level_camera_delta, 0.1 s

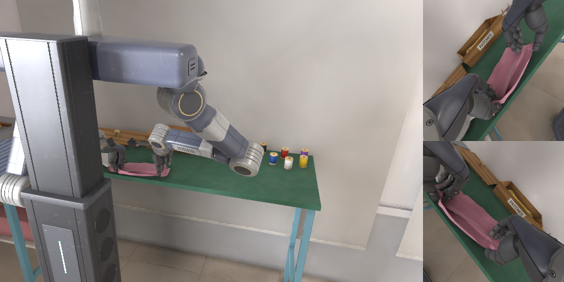R -187 606 1085, -1 100 7, -12 -7 99, 29, tips 15 24 124, 21 68 125, 4 68 125, -12 69 122, -28 71 109. L -355 613 1100, 1 100 1, -55 1 -84, 0, tips 17 -35 124, 21 -51 125, 5 -47 125, -12 -47 121, -27 -49 109. Base. Camera 631, 1 40 92, 100 -4 0

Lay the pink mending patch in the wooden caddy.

R498500498503500500502t500499500i500501500m500501500r500501500l500501500 L500501500t499492498i500503499m500504498r500499500l500499500 B500500500
